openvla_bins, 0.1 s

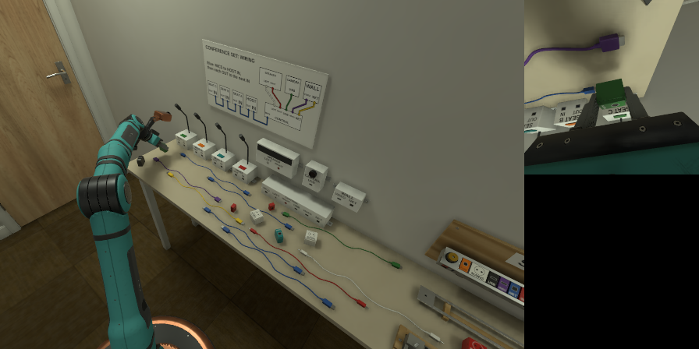R -540 -153 1371, 29 33 90, -82 -40 41, 44. Base. Camera 880, 5 -76 -65

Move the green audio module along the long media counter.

127 132 140 128 129 130 79 128 128 128
